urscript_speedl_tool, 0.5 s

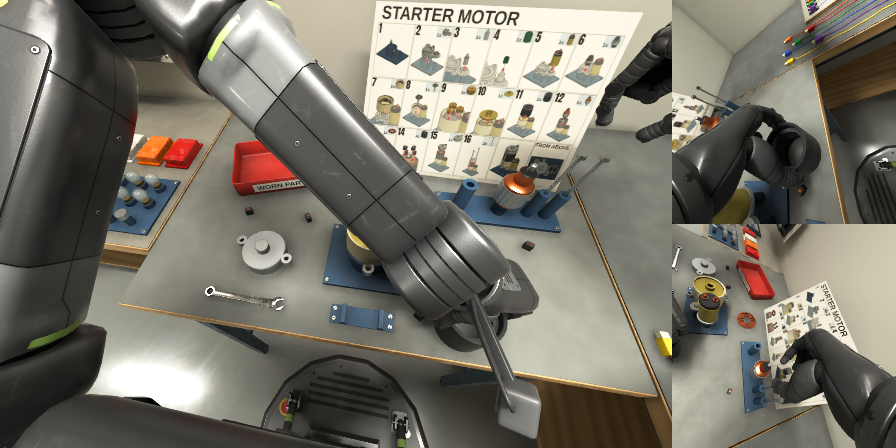R 337 205 268, 0 100 0, -72 0 70, 14, tips 15 27 124, 15 68 125, 7 44 74, -10 40 66, -21 39 60. L 182 385 96, 0 100 0, -98 0 -20, 78, tips 15 1 124, 24 -92 125, 6 -92 125, -10 -40 66, -22 -39 59. Base. Camera 1267, -2 84 54, 100 3 0

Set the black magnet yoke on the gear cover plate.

speedl(in_tool([0.000, 0.000, 0.000, 0.00, 0.00, 0.00]), a=5) # right
rq_move(217) # right
set_thumb([0.000, 0.000, 0.000]) # right
set_index([0.000, 0.000, 0.000]) # right
set_middle([0.000, 0.000, 0.000]) # right
set_ring([0.000, 0.000, 0.000]) # right
set_little([0.000, 0.000, 0.000]) # right
speedl(in_tool([0.000, 0.000, 0.000, 0.00, 0.00, 0.00]), a=5) # left
rq_move(100) # left
set_thumb([0.004, -0.066, -0.004]) # left
set_index([-0.002, 0.028, 0.001]) # left
set_middle([0.000, 0.025, -0.003]) # left
set_ring([0.000, 0.001, -0.008]) # left
set_little([0.001, 0.001, -0.005]) # left
set_base([0.000, 0.000, 0.000])
